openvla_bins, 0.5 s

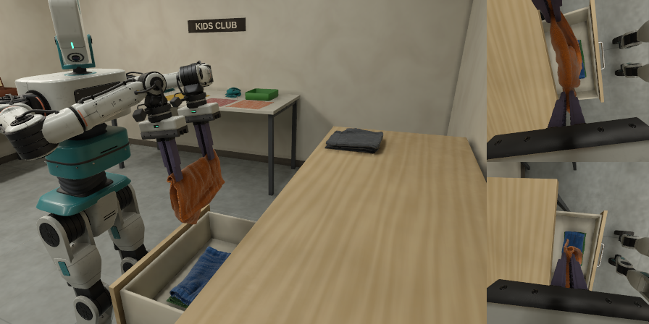R -190 41 959, 19 94 28, -87 2 49, 8. L -114 -20 1109, 18 94 29, -87 2 48, 9. Base. Camera 1436, -3 -93 -36

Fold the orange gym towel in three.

128 122 127 127 129 125 12 128 122 128 129 130 125 13 128 128 128
